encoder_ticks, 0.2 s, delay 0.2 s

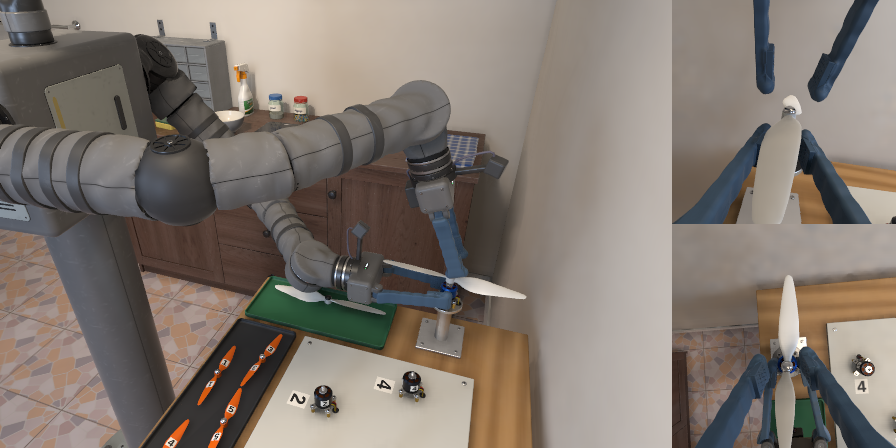R joints 89 4 -84 54 -140 98 20, 733 -7 179, 34 0 -94, -1 -100 0, 36. L joints 36 10 -60 82 -38 -58 -78, 723 -8 110, 100 -9 2, -9 -100 0, 27. Camera 683 -633 608, -20 83 -52, 97 24 0
3057,2097,1096,2659,458,3158,2280,36,2459,2159,1368,2975,1617,1384,1163,27

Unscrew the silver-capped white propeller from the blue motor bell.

3053,2072,1085,2629,432,3176,2370,36,2459,2160,1368,2976,1619,1385,1161,0
